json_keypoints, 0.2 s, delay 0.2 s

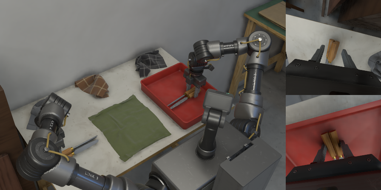R 448 -354 18, 0 0 -100, -100 2 0, 46. L 482 377 62, 1 0 -100, 100 -2 1, 56. Base. Camera -388 659 1212, 56 -46 -69, -61 -79 3
{"right": {"points": [447.9, -354.2, 138.2, 480.7, -354.8, 18.2, 415.0, -353.5, 18.2]}, "left": {"points": [481.2, 377.0, 182.3, 519.7, 375.7, 62.5, 444.0, 377.3, 62.1]}, "base": [0.0, 0.0, 0.000]}

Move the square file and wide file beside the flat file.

{"right": {"points": [447.9, -354.4, 138.3, 477.4, -354.8, 18.3, 418.7, -353.7, 18.3]}, "left": {"points": [481.0, 377.2, 182.5, 519.5, 375.9, 62.8, 443.9, 377.4, 62.3]}, "base": [-0.2, 0.0, 0.000]}
